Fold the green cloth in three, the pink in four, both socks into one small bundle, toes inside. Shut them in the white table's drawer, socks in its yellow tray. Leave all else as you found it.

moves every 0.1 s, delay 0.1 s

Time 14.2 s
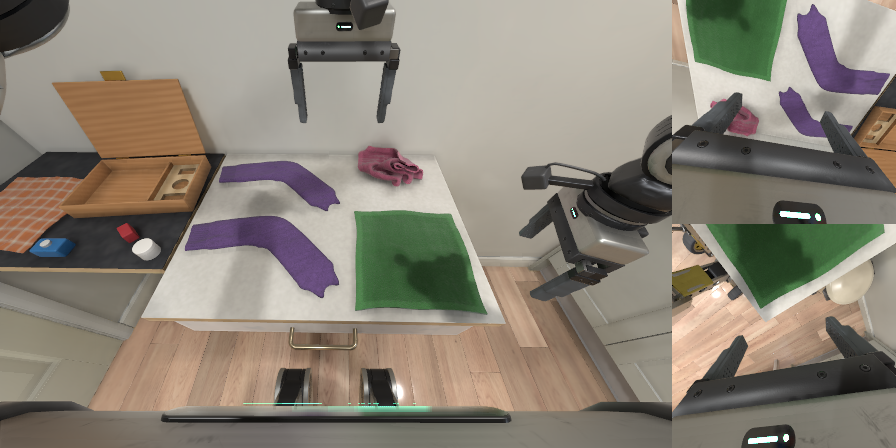C552 R581584294499600500532501595110e630529240 L502545336500600500400500500110e440501301 E500552

hold
hold
hold
R499503499501499500500 L501507494501489499500
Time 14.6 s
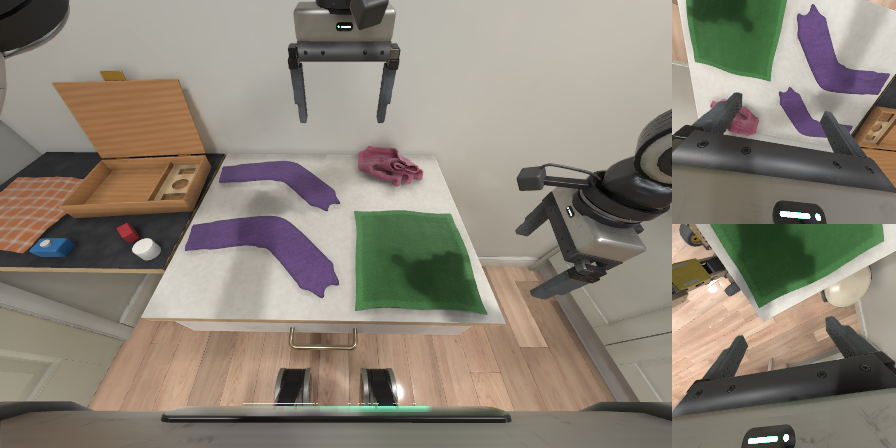C552 R581584294500600500528500596110e630530241 L502545336500600500400500500110e440501301 E500552

R498505498502497499500 L503516487501477499500
R496508496502495499500 L504527478501473498500
R496511495502495500480 L506536471502473498480
R495515494502495500500 L507543465502472498500
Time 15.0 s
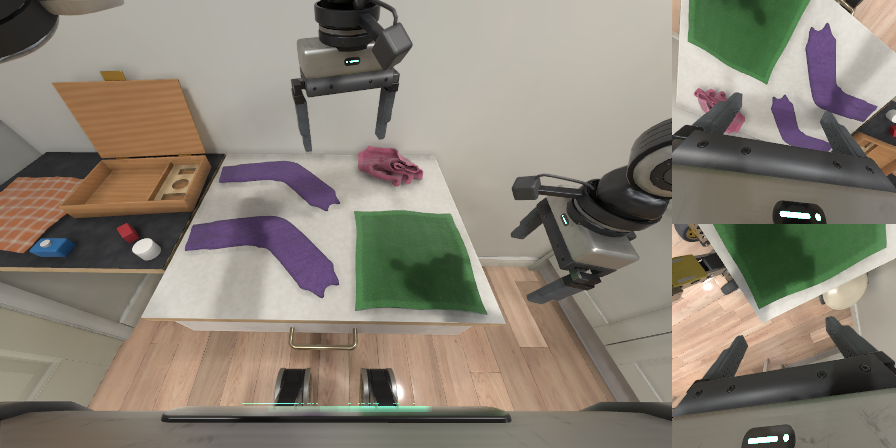C552 R580586293501600502523498597105e630530240 L504553329502600502405503469110e436502301 E500552

R494517493503495500479 L508545462502472498471
R492519492502495500500 L507546461501472498500e501506502
R493519492502496499480 L507546461501472498480
R493518492501496500500 L507546462501472498500
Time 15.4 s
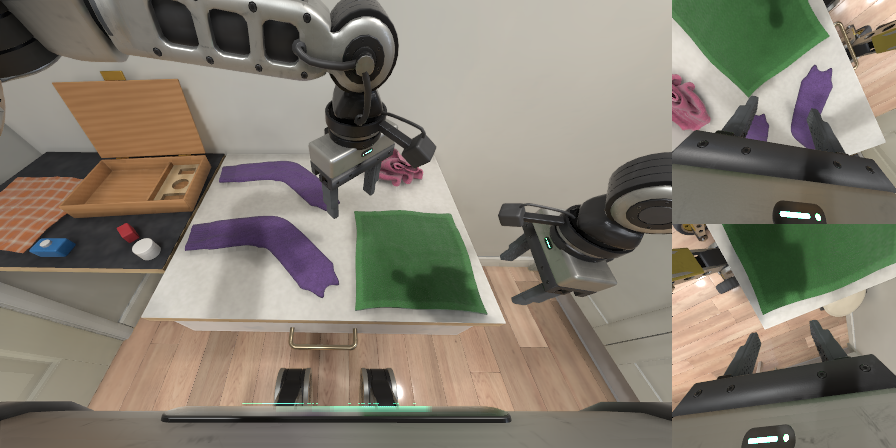C552 R577594290500600506516494599055e630530239 L507573313503600506425506434055e434505302 E500552

R494516493500495501488 L508546462501473498488
R495514494499495501500 L507544463502472498500
R495512495499495501500 L506541466502472498500
R496510496499495501500 L505535471501472498500
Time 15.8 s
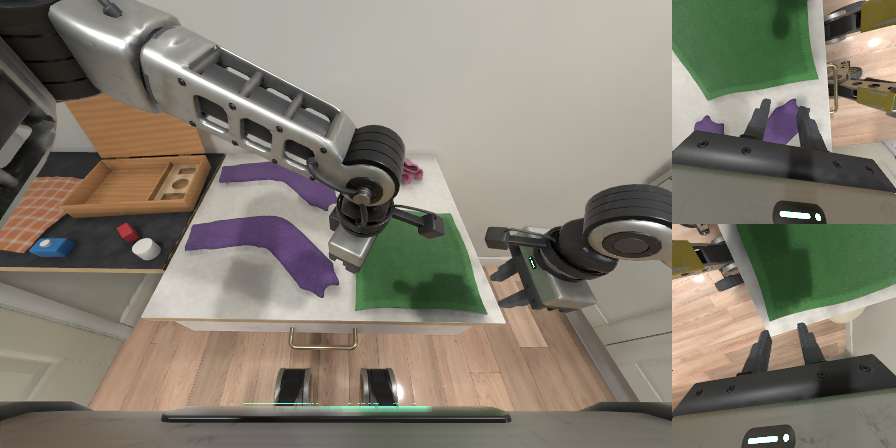C552 R574600287499600505509495599038e630531239 L510592297502600510457510410037e442509304 E500552

R497509496500496501500 L504528476501473498500
R498507498500496501500 L503520483501477498500
R498505498500497500500 L502514489501482498500
L501508495501489499500
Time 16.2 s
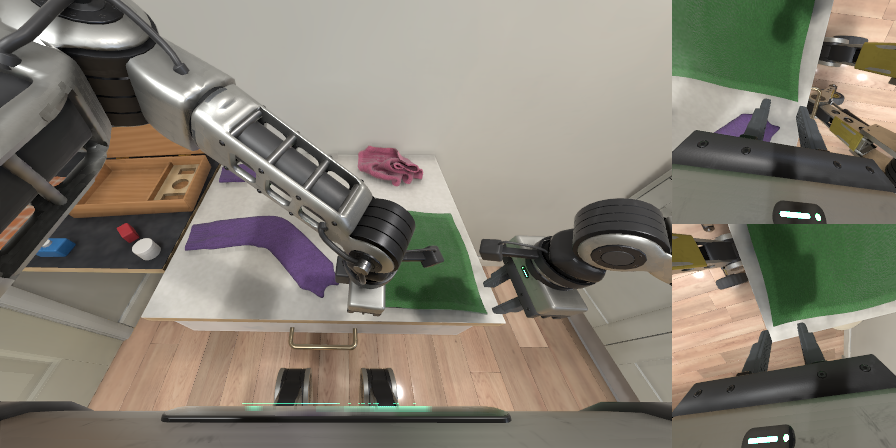C552 R573604286498600505503495600038e630532240 L511603288501599512492512401037e450516306 E500552

L501502498
hold
R500500500
R500501500 L500501500
R500509499501500500500 L499509499
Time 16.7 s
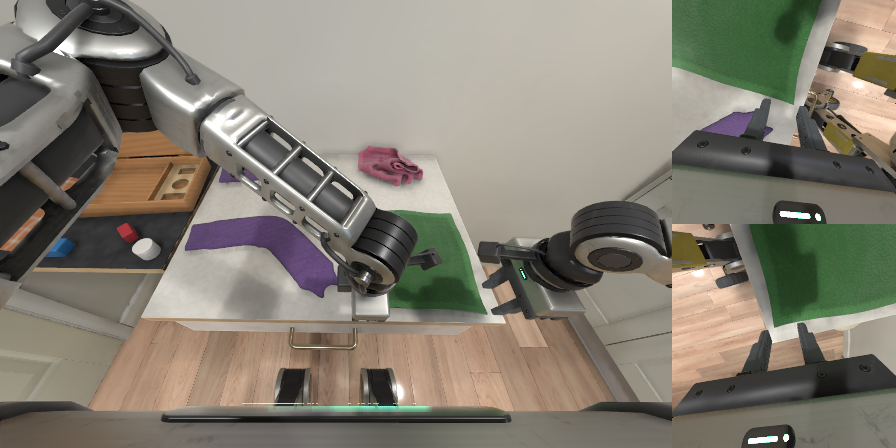C552 R573604286498600505503495600038e630532240 L512604287501599513498513401037e452517306 E500552

R499518498502500500500 L499518498
R499522497504500499500 L499522497
R499521497505500498500 L500522497e508512500
R499515498504499499500 L500516498
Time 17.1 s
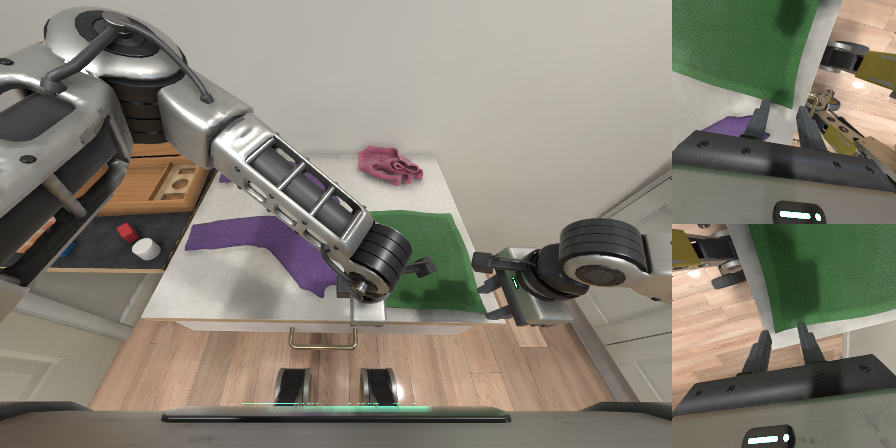C552 R573611285499600508503492600038e629534240 L511610286501599513498513401037e454521306 E500552

R500509500502500500490 L500509500500500500490
R500504502501500500500 L500504502
R500501504501500500490 L500501504500500500491
R500501506 L500501506
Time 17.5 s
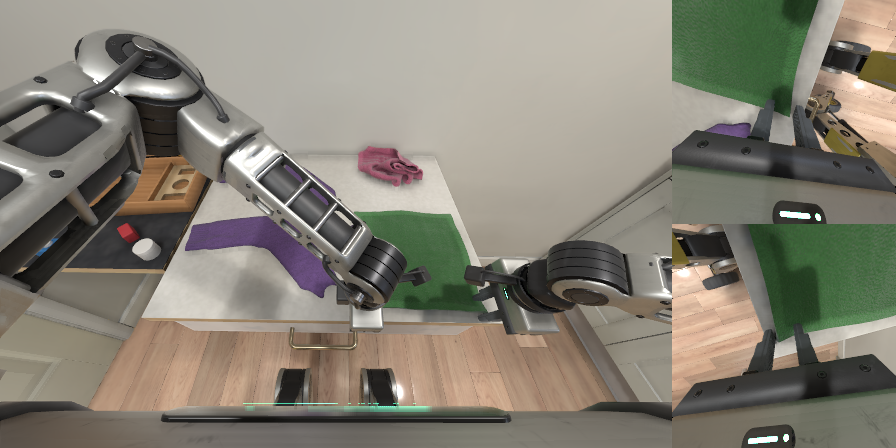C552 R573615285500599512502488599028e629535241 L511615286501599512498512401027e455524306 E500552

R500501506500500500490 L500501506500500500491
R500501506 L500501507
R501501506500500500495 L500501506500500500495
R501502505 L500501505
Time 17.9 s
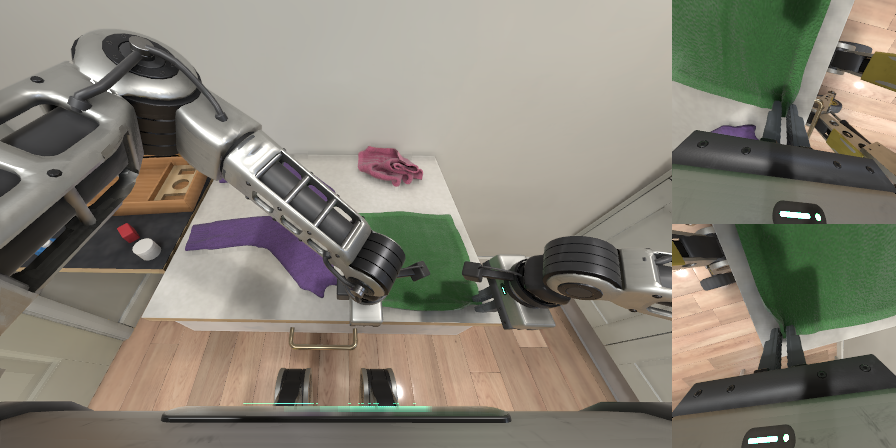C552 R573615287500599512502488599009e629536242 L512615288501599512498512401009e454524306 E500552

L500502504
hold
R501502501
L499502501500500501490
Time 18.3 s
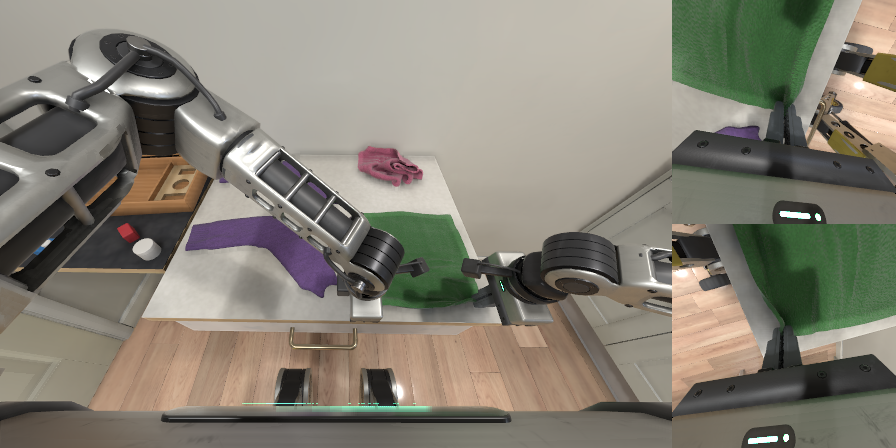C552 R573615288499599513502487599003e629536243 L512615290501599513498513401004e454524306 E500552

hold
R500501500499500500500 L499501500499500500500
R500499494494500500500 L499499494494500500500
R500497485489500500500 L499496485489500501500
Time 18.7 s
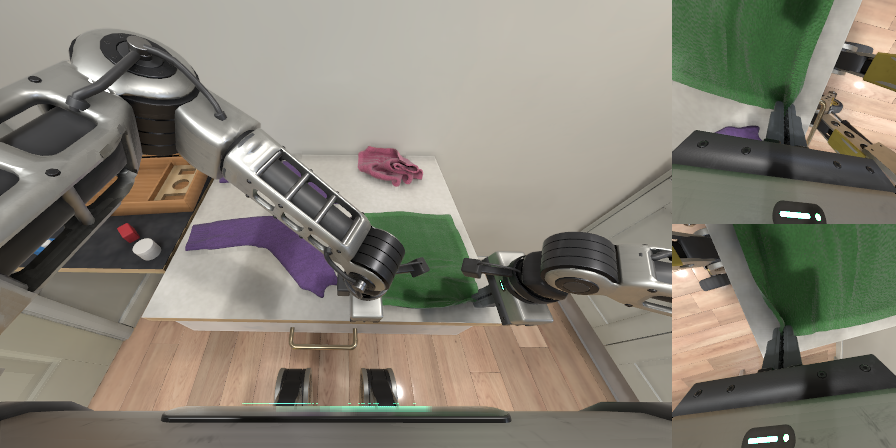C552 R573615288499599512502488599003e629536243 L512615290501599512498512401003e454524306 E500552

R500495475487500500500 L500494474486500501500
R499494468486500500500 L500494467486500500500
R499495466486500500500 L500496465486500500500
R498497467486500500500 L500498467486499501500
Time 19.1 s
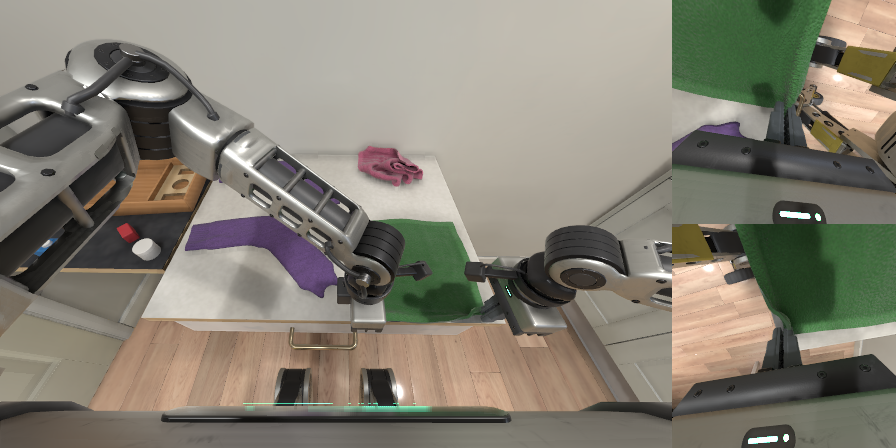C552 R572613279499600495502505600003e629536242 L511613280500600495498495400003e451526306 E500552

R499499472486499500500 L500498472486499501500
R499498479486499500500 L500497478486500500500
R499490490488500500500 L500490490487500500500
R500481502489500500500 L500481502489500500500
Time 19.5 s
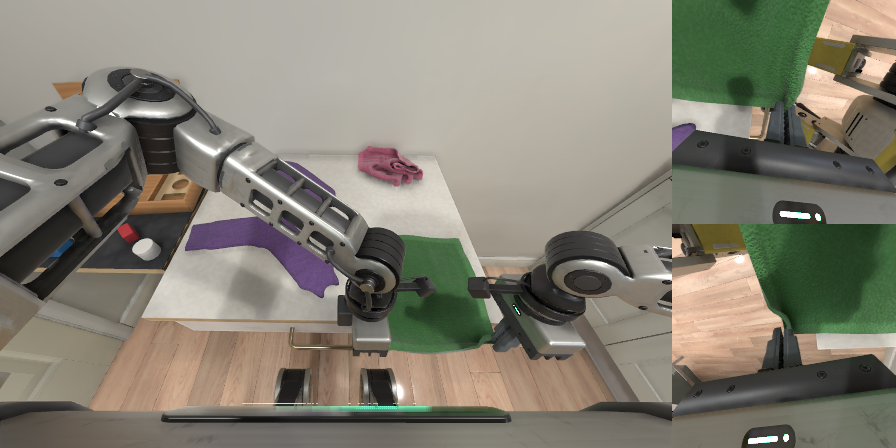C552 R572612267499597475501525597003e629536243 L511612268500597475499475403003e450531307 E500552

R501476513488500500500 L500476513489500500500
R500476522487500500500 L500476522487500500500
R500481532486500500500e489512536 L500481532486500500500
R501487539486500500500 L500488538485500501500
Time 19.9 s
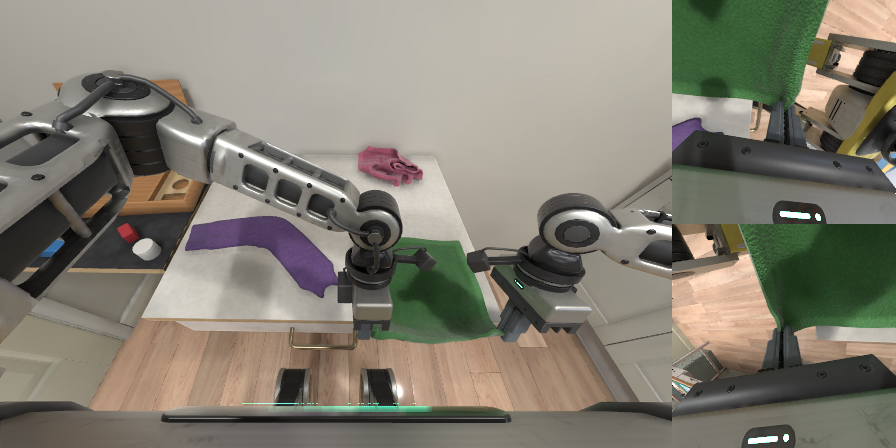C552 R572603271499591458501542591003e627539249 L512603272500591459499459409003e444532307 E500552

R501498542485500500500 L501498541485500501500
R500508540485500501500 L501508540485501500500
R500517534486500500500e475514538 L501518535486500500500
R501523527487500500500e475508535 L501523527487500500500
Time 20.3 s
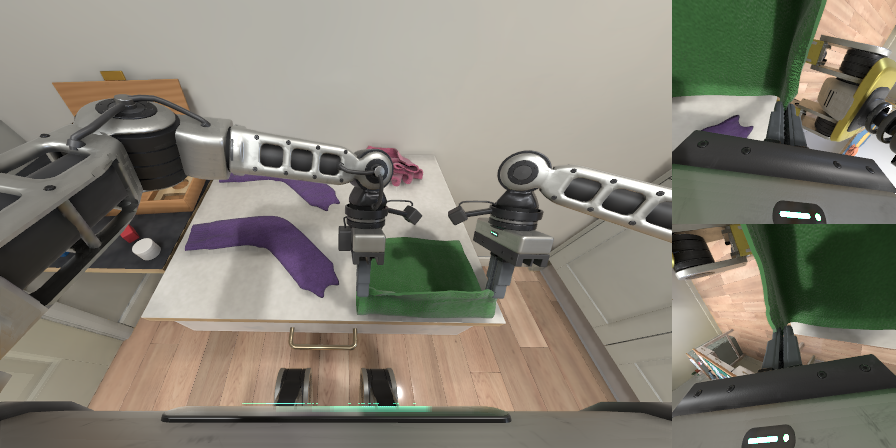C552 R572601288498580440501560580003e619546267 L512601289499580440499440420003e445538306 E500552

R501526517489500500500e478505528 L500525517489500500500
R501524509491500500519e482505520 L500523510491500500519
R501514504495500499500e489501512 L500514504495500500500
Re497497504
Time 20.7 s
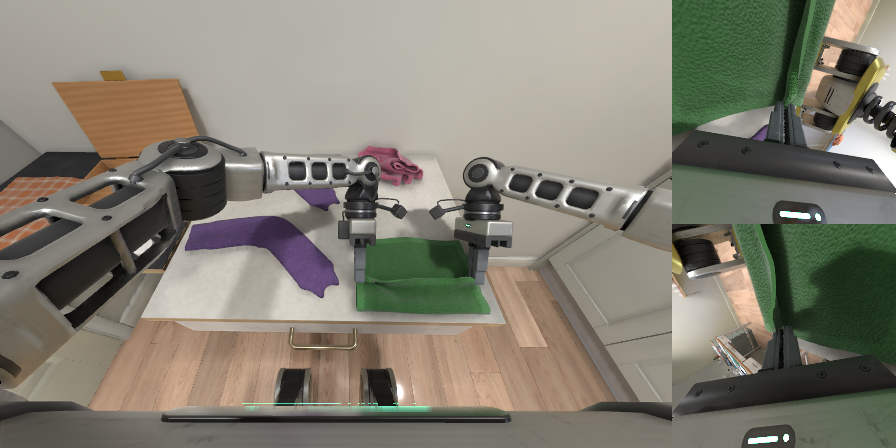C552 R572611296498568426500574568014e609549279 L512611297499568427499427432006e454549303 E500552

R501502500 L500502501
R501500501502500500500e503494499 L500499502502500501500
R501493505508500500500e508488496 L500493506508500501500
R501487512515500500509 L499487512515499500508
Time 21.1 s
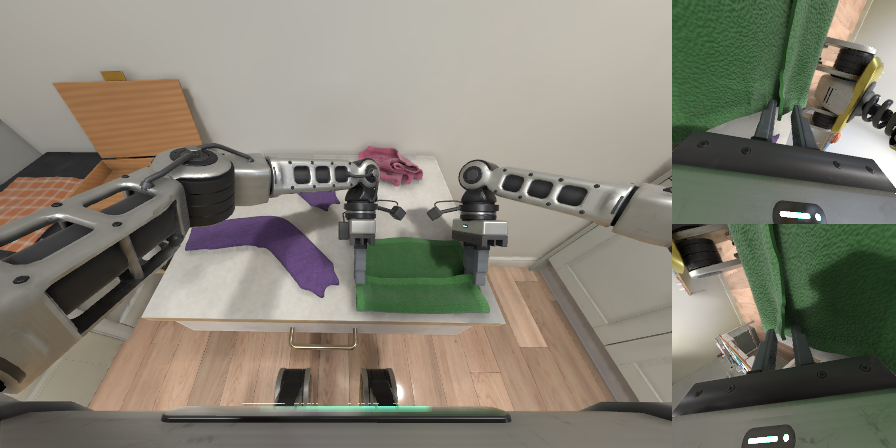C552 R572611297499567426501574567022e609547281 L512611298499567426498426433022e455549303 E500552

R501483526522500500500 L499482526522499500500
R501483538526501499507 L500483539526500500507
R502489543528501499500 L500489543528500500500
R502496541528500500500 L500496541528500499500
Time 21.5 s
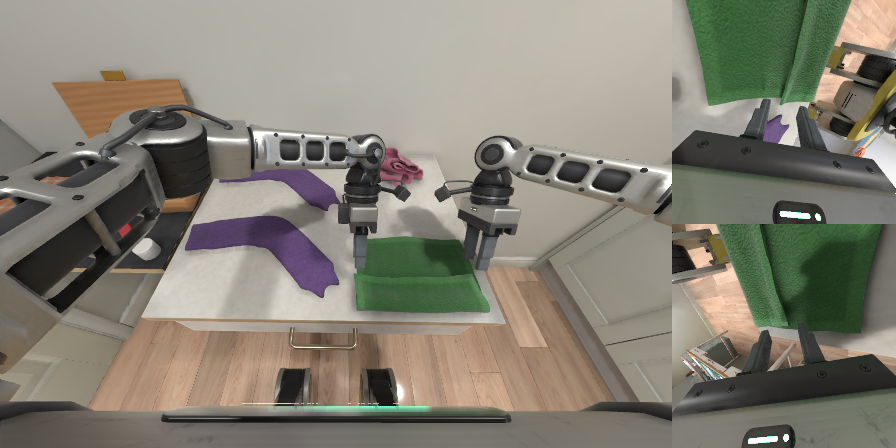C552 R573605307499585448501552585038e613540278 L512605308499586448499448414037e450538306 E500552

R501500533526500500500 L500500533526500499500
R500500524523500500500 L500501524522500499500e496480501
R500500513514500500500 L500500513513500500500
L500500505505500500500
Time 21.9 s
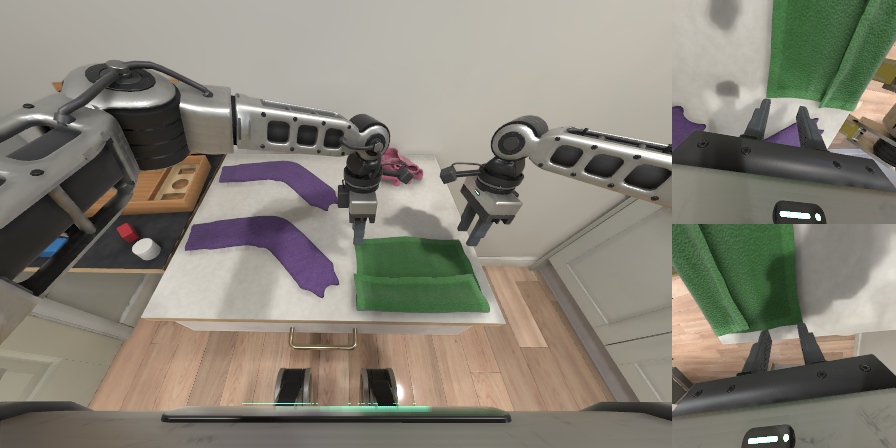C552 R573604321499599484501516599038e617538274 L512604322500599483499483401037e447528307 E500552

R500501501
hold
R500502500 L500501500
R501510501500500499500 L500509502
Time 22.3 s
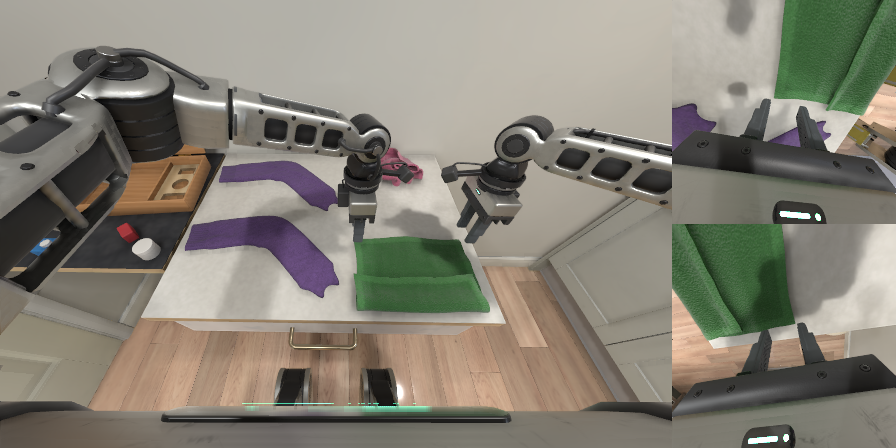C552 R573604323499599488501512599038e617538273 L512604323500599488499488401037e447527307 E500552

R502519503 L500519503
R502524504e495505506 L500524504
R502523504 L501522505
R501516503 L500516503
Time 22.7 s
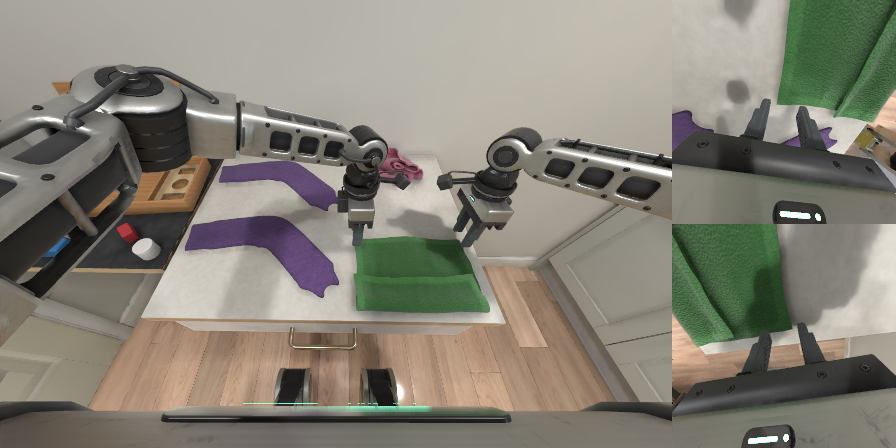C552 R574610324500599488501512599038e616540274 L512610325500599488499488401037e449531307 E500552

R500510500500500500490 L500509500500500500490
R500504498 L500504498
R500502495500500500491 L500502496500500500483
R500502493 L500501495
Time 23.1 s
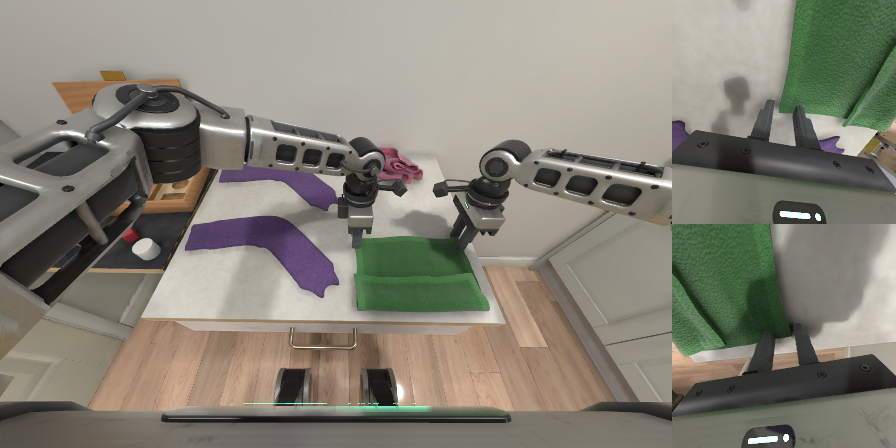C552 R574615324500599488502512599028e615541275 L512615325500599488499488401027e450534306 E500552

R500502493499500500491 L500501494500500500491
R500502493 L500501494
R501502494499500500495 L499501495500500500495
R501502494 L499501495500500500495
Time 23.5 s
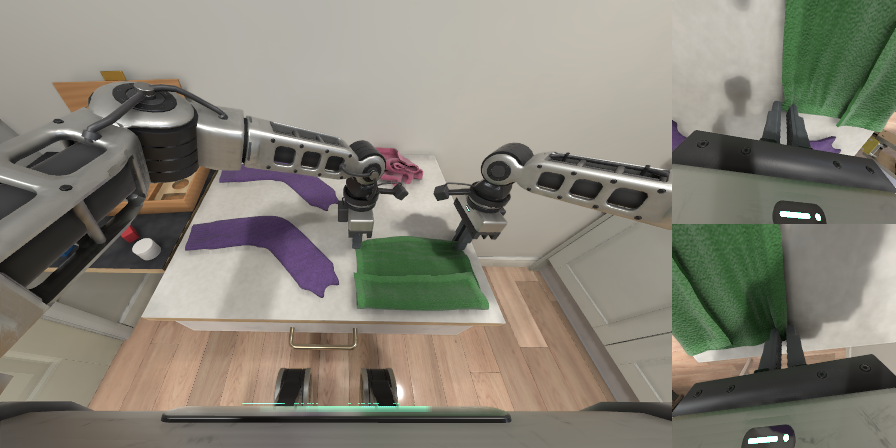C552 R574615322500599488501512599009e616541274 L512615323500599488499488401009e449533306 E500552

L500502496
R501503497
hold
L500502499500500501490
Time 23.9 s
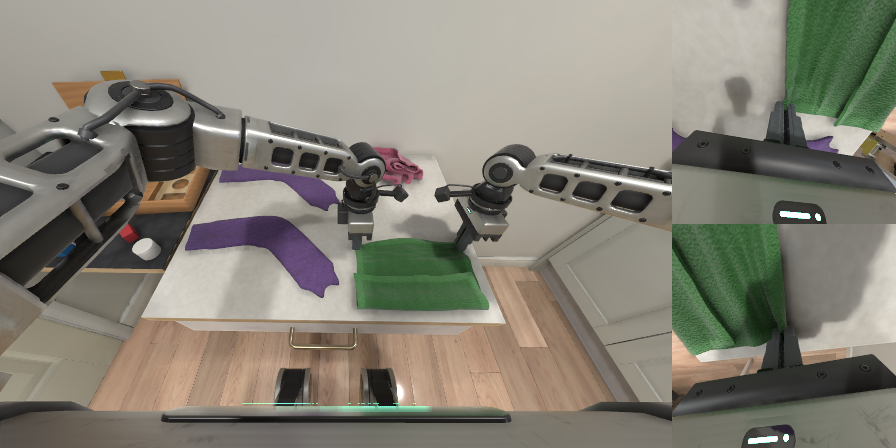C552 R574615321500599488501512599004e617541273 L512615322501599488499488401004e449533307 E500552

hold
hold
R501491495502500499500 L500490497502501500500
R501479491505500499500 L500478493505501500500
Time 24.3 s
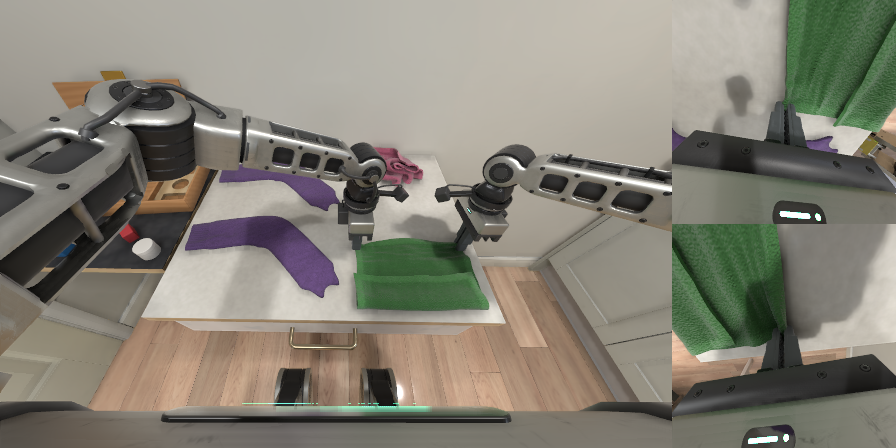C552 R574615321499599488501512599004e617541273 L512615322500599488499488401003e449533307 E500552

R500469485508500500500 L500469486508500500500
R500467477509500500500 L500468477509500501500
R500472467509500500500 L501472467509500501500
R500480460510500500500 L501480459509500501500
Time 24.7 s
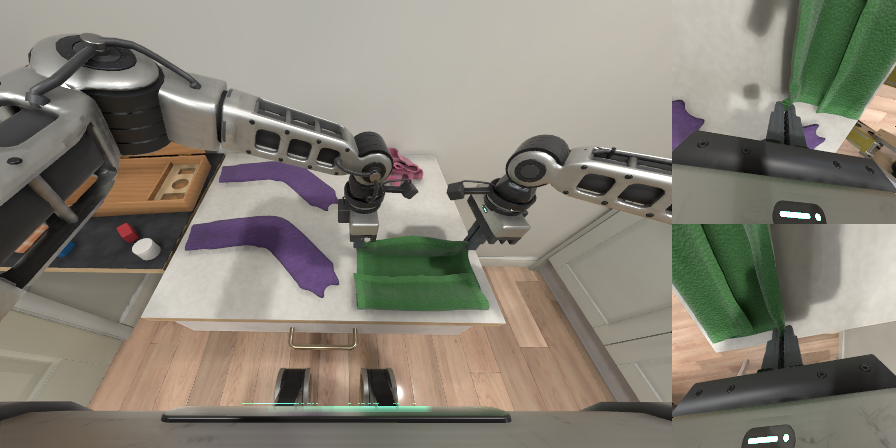C552 R574604314500600498501502600004e623536264 L512604316500600499498499400003e446523306 E500552

R500492457510500500500 L501492456510500500500
R500503457509500500500 L501503457510500500500
R499515463505499502500 L501514463509500500500
R499522472502499504500 L501522472509500500500
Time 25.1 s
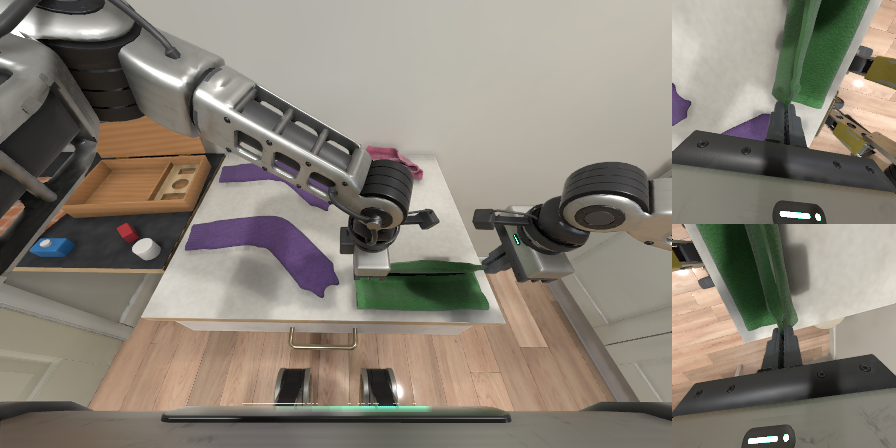C552 R574600297500599513502487599004e629532245 L512600298499599513498513401003e449514305 E500552

R500526483502499503500 L501527482508500500500
R500525491503500502518 L501525490507499500519e522511498
R500516496 L500515496
R500505499501500501500
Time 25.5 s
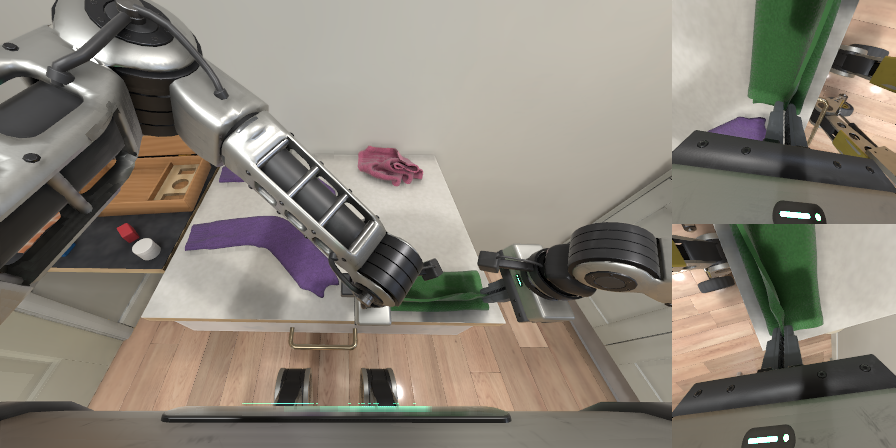C552 R574610288496599517501483599015e630531238 L513610289499597525499525403018e459518305 E500552

R500498500 L500499500
R500495500 L500496500
R500489502498499500500 L499494500
R500483507498501501500 L498492501
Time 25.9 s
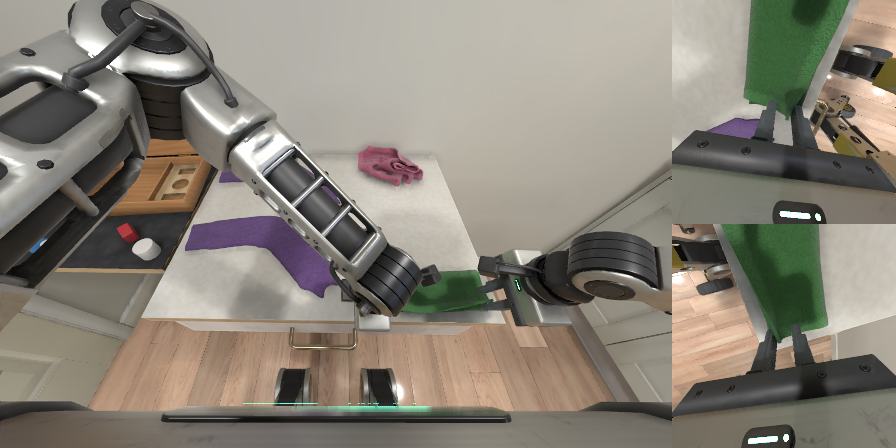C552 R574610288495598517502483598022e630531237 L513610289499597526499526403022e460518304 E500552

R499475519503508503500 L496489501499500500500
R497471530508514505500 L494485501497500500500
R496477543509517507500 L491482502496500500500
R495487554507518509504 L487480503496500500500
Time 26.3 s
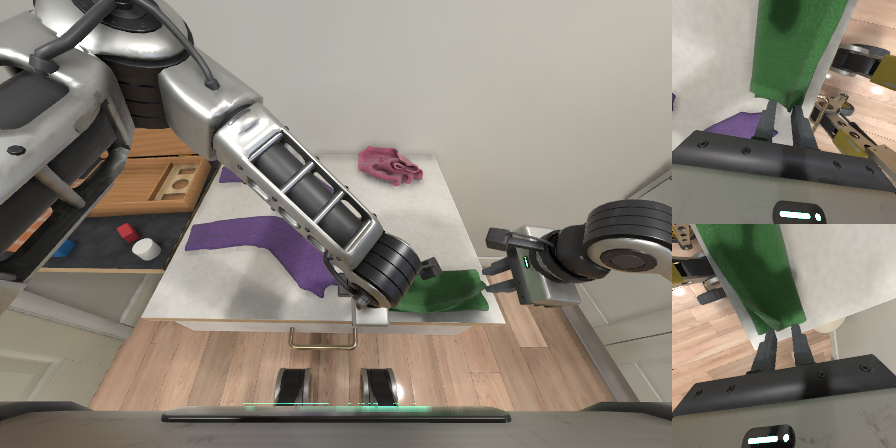C552 R573600295493597522512479597022e630530237 L511605289499597524499524403022e457515305 E500552

R496494559505518510500 L481481505495500500500
R496497560504517511500e493506535 L475483506495500500500
R496498560503517512500 L472486507496500500500
R496498560503517512504 L471489507496500500500
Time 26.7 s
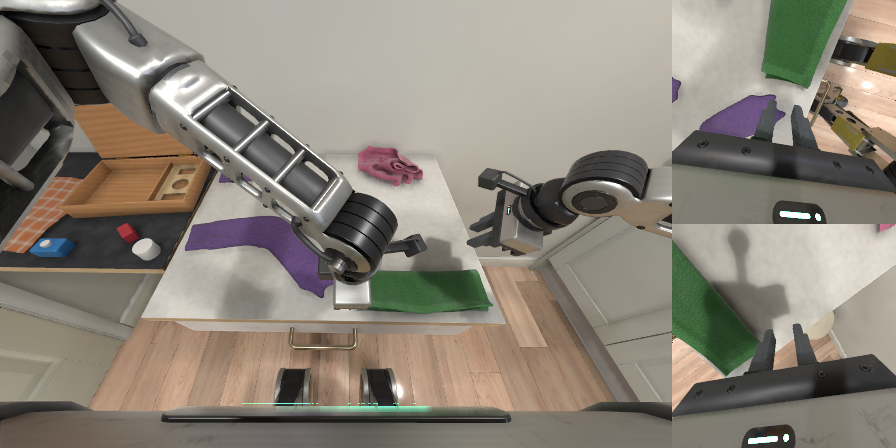C552 R571597319487594532540476588026e628533250 L503597291500599517499517401022e444510304 E500552

R496499559502517512500 L471492507496500500500
R497499559502516512500 L472494507496500500500e467494492
R497499559503516512500 L475495507496500500500
R497500559503517511500 L478496506496500500500
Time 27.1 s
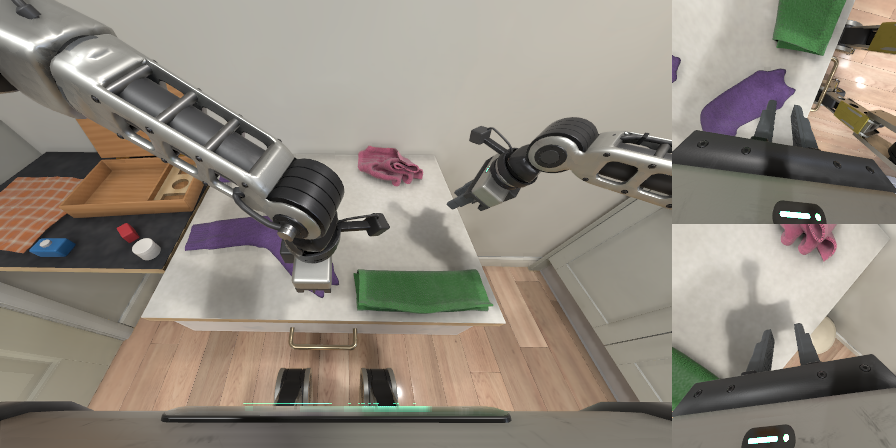C552 R570596345479590539564483575030e622536265 L491593294500599512499512401022e428507302 E500552

R497504555502517511500 L481497504496500501500
R498508550502517512503 L483497504496500501500
R499513540503517512500 L486497503495500500500
R499515531503516511500e486510513 L488497503496500500500
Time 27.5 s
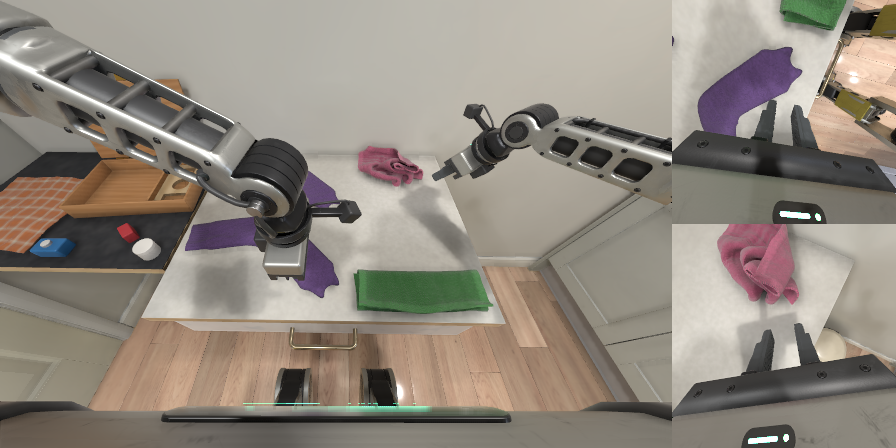C552 R568597369474584547583494556030e613541278 L483592296500600506499506400022e418507298 E500552

R500516521502513509500 L491498502497500500500
R501513513502510506500 L493499501498500500500
R500507506501505503500
L499500500499500500500
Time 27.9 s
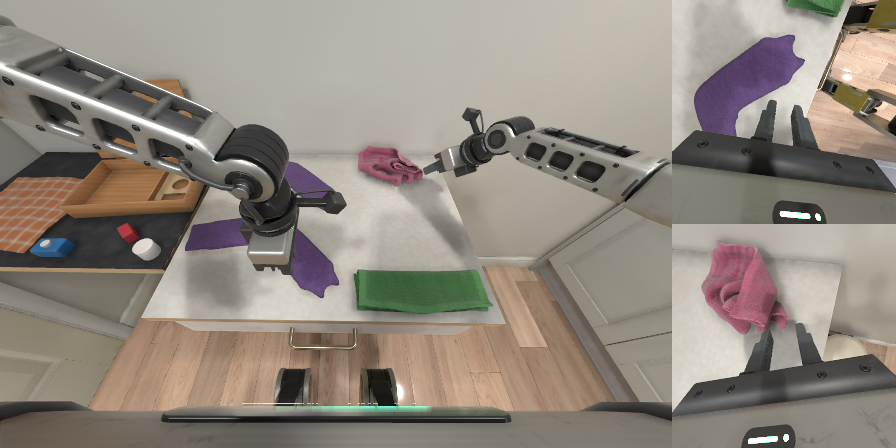C552 R568603379473579555592505538033e608545282 L478591297500600501499501400022e412507296 E500552

R500500500
hold
hold
hold
R499505503
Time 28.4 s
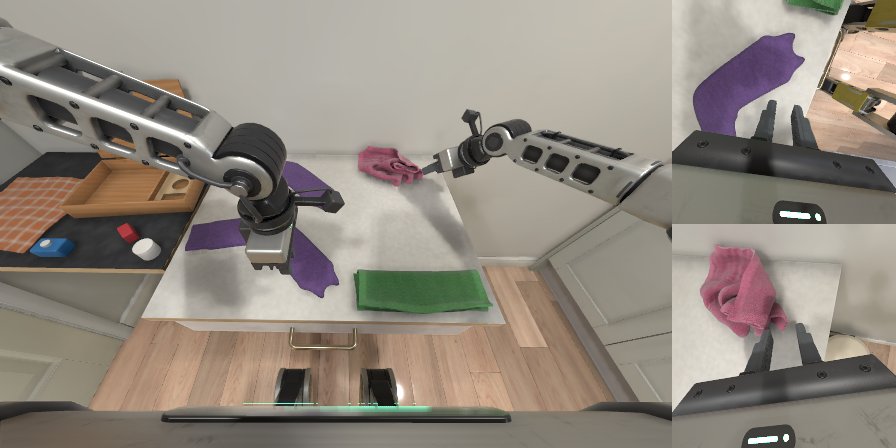C552 R568603379473579555593505537033e608546283 L478591297500600500499500400022e412507296 E500552

R497511507
R495516511
R494519513
R494518512
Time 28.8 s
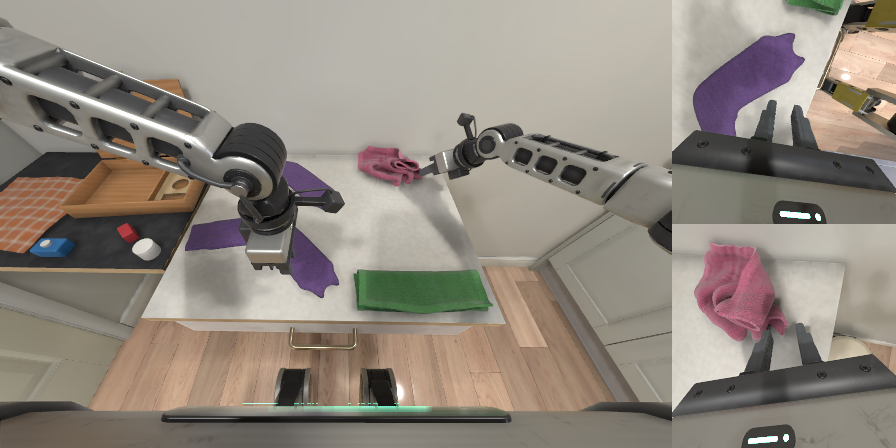C552 R567607382473579555593505537033e604548285 L478591297500600500499500400022e412507296 E500552

R495514509
R497509506
R498506504500501500492
R497503502
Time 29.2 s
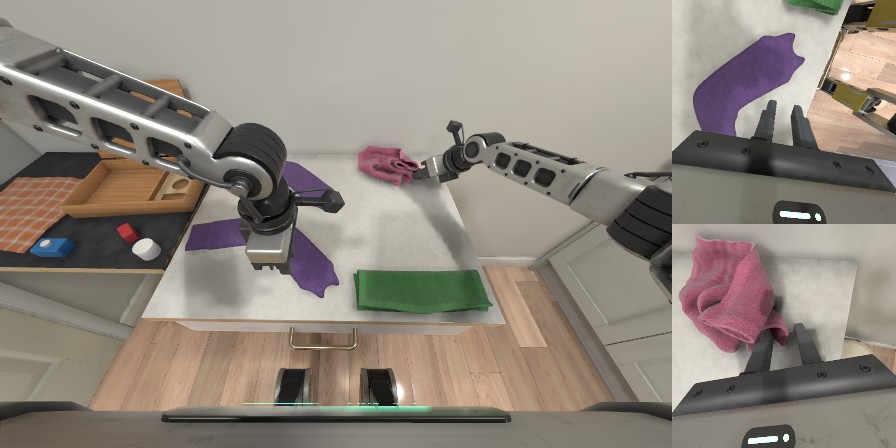C552 R565614386473579555593505537033e598551289 L478591297500600500499500400022e412507296 E500552

R497501500500500500491
R496501499
R495501498500500500492
R495501498
